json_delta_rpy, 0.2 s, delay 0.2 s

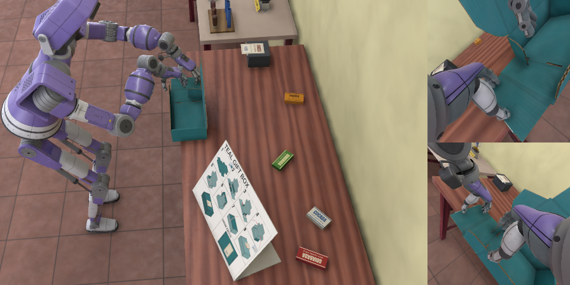R 499 123 891, 2 -1 -100, 92 38 2, 68, tips 15 5 124, 21 88 126, 4 88 125, -12 89 121. L 565 252 797, -1 -6 -100, -92 39 -2, 68, tips 15 -4 124, 21 -88 126, 4 -87 125, -13 -89 121. Base. Camera 593 -1410 2399, 3 62 -79, 100 -8 -2

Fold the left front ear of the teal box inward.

{"right": {"position": {"x": -0.3, "y": 3.3, "z": -0.2}, "rotation": {"roll": 0.0, "pitch": 0.2, "yaw": -0.6}}, "left": {"middle": {"middle_x": -0.3, "middle_y": -1.2, "middle_z": -0.4}}}
